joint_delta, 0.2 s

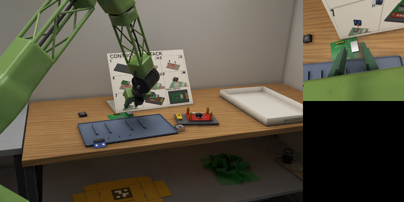R joints 6 42 112 86 39 37, 881 73 875, 36 60 -72, 87 -50 1, 40. Torso joints 580. Base. Camera -244 -797 1402, 78 52 -33, 56 -83 2

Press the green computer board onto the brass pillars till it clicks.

R500500501501500499500 B500500500
